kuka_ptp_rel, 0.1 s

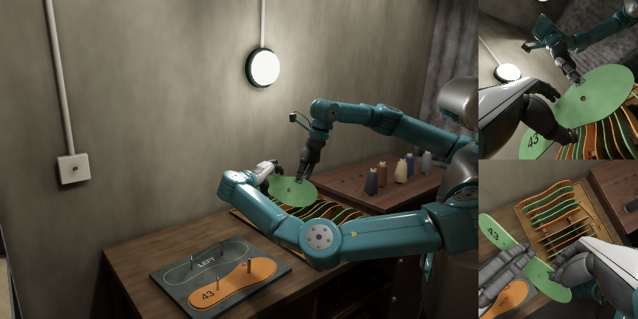R joints 117 3 -88 70 101 -90 155, 533 78 239, 7 69 -72, 13 -72 -68, 0, tips 15 39 124, 23 54 125, 6 53 125. L joints 76 29 -41 55 130 -79 -73, 601 121 214, 3 -72 -70, -1 70 -72, 78, tips 15 -2 125, 24 -94 126, 6 -96 125. Torso joints 266. Base. Camera 115 996 614, 55 -78 -30, -81 -58 0

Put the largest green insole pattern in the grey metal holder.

R: GRIP(0.5)
L: PTP_REL {A1 -0.12, A2 0.06, A3 0.02, A4 0.19, A5 0.00, A6 0.08, A7 0.03}
L: GRIP(81.1)
L: SET_thumb({thumb_x 0.0, thumb_y 1.1, thumb_z 0.1})
L: SET_middle({middle_x 0.0, middle_y 0.9, middle_z 0.0})
